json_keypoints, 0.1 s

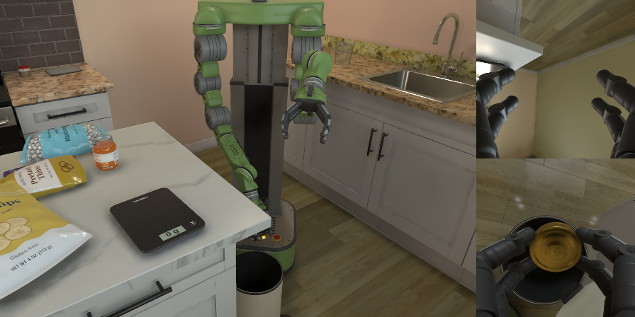R 473 62 539, 46 31 -83, 78 -60 21, 43, tips 19 -29 146, 18 29 146, -18 29 146, -18 -29 146. L 638 183 1061, 78 -13 -61, 17 99 0, 90, tips 19 53 147, 18 -53 147, -18 -53 147, -18 53 147. Camera 1594 116 1479, -88 -11 -47, -13 99 0
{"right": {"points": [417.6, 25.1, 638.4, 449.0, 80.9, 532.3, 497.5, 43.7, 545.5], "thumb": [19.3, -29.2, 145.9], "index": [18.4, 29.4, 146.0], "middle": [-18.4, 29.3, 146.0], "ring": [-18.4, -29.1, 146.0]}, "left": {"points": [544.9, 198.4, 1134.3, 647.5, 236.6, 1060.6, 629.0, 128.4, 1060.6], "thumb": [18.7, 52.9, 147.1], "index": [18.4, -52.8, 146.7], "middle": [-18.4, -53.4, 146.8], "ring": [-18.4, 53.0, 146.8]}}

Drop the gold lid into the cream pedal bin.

{"right": {"points": [418.9, 27.1, 584.0, 457.9, 80.9, 481.3, 488.8, 44.8, 485.2], "thumb": [17.7, -1.1, 135.9], "index": [22.4, -9.6, 129.0], "middle": [-13.9, -9.7, 129.0], "ring": [-13.9, 9.9, 128.9]}, "left": {"points": [545.0, 198.5, 1134.3, 647.6, 236.9, 1060.6, 629.0, 128.2, 1060.5], "thumb": [18.6, 53.6, 147.0], "index": [18.4, -52.9, 146.6], "middle": [-18.4, -53.8, 146.8], "ring": [-18.4, 54.0, 146.7]}}
